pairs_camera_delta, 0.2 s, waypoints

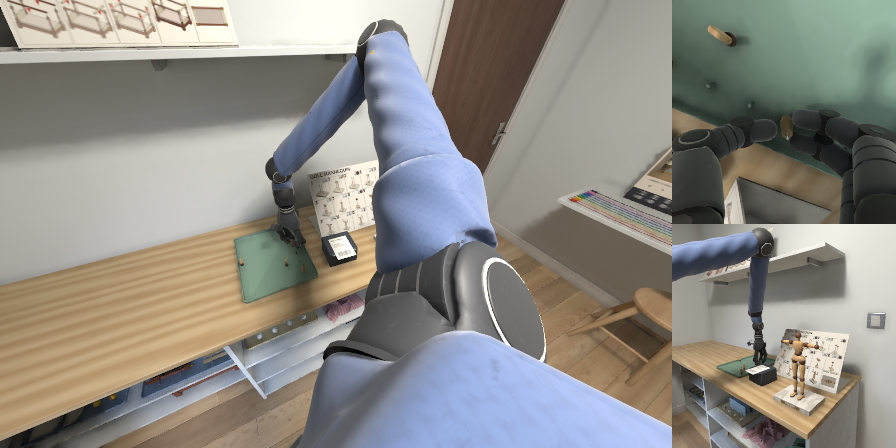R -189 83 982, 0 76 65, -75 -42 50, 15, tips 0 -19 158, 15 18 160, -15 18 160. Base. Head -56 40. Camera 725, 0 -76 -65

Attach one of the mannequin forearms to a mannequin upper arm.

position x=+0 y=+6 z=+4 rotation rx=+0.1 ry=-0.2 rz=+0.2 grip=-1 thumb thumb_x=+0 thumb_y=+0 thumb_z=+0 index index_x=+0 index_y=+0 index_z=+0 middle middle_x=+0 middle_y=-1 middle_z=+0 | base forward=+0 left=+0 turn_left=+0.0 | head pan=+0.1 tilt=+0.0
